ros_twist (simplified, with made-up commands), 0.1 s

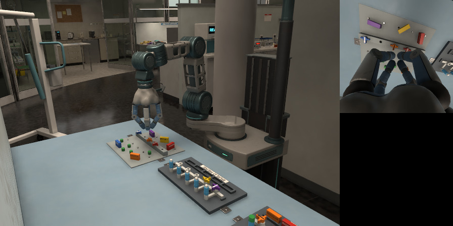R 491 -29 101, 0 0 -100, 46 89 0, 14, tips 0 -17 158, 16 0 158, 0 16 157, -16 0 157. Base. Camera 928 916 502, -47 -82 -32, -86 51 -3

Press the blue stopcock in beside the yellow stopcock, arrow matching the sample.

twist: {linear: {x: 0.008, y: -0.232, z: -0.005}, angular: {x: -0.02, y: -0.02, z: -0.59}}
gripper: {position: 0.014}
thumb: {thumb_x: 0.000, thumb_y: 0.000, thumb_z: 0.000}
index: {index_x: 0.000, index_y: 0.000, index_z: 0.000}
middle: {middle_x: 0.000, middle_y: 0.000, middle_z: 0.000}
ring: {ring_x: 0.000, ring_y: 0.000, ring_z: 0.000}
cmd_vel: {linear: {x: 0.000, y: 0.000}, angular: {z: 0.00}}
